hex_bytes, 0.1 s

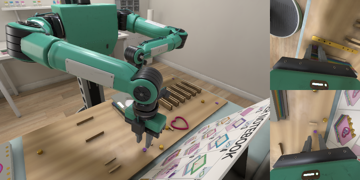R 26 388 294, 0 100 -1, 82 0 -58, 23. L -4 427 618, 0 100 -1, 72 0 -70, 21. Base. Camera 449, 0 55 84, 100 0 0

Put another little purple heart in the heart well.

800800800800800800CA6800800800800800800FF8800800800
